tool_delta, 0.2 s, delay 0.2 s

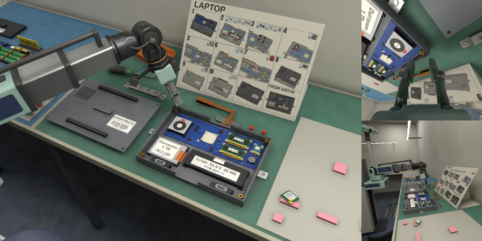R -58 752 781, 29 95 -11, -32 21 93, 31. Base. Camera 820, -4 74 67, 100 6 0

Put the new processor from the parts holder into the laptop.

R449378539498506603500 B500500500
